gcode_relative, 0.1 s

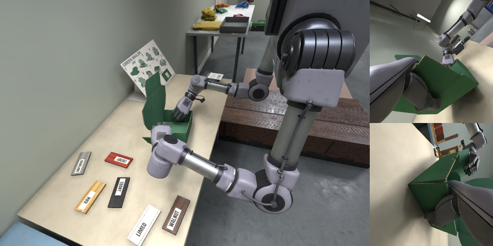R 485 -77 22, 60 19 -78, -13 98 14, 3, tips 17 34 124, 21 53 124, 5 52 124, -11 53 121, -30 57 109. L 452 170 145, 35 -51 -79, -10 81 -57, 49, tips 15 -14 124, 23 -78 125, 5 -78 125, -14 -78 122, -35 -79 110. Base. Camera 199 642 714, 23 -69 -68, -97 -25 -7

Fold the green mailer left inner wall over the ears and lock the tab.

T1 G91 G1 X0.0 Y0.0 Z0.0 A0.0 B0.0 C0.0 S0.0
T1 M100 (middle) 0.0 1.3 1.2
T1 M100 (ring) 0.0 -1.4 -0.5
T1 M100 (little) 1.1 -0.3 0.0
T2 G91 G1 X-1.1 Y4.6 Z3.3 A0.2 B0.2 C0.0 S45.7
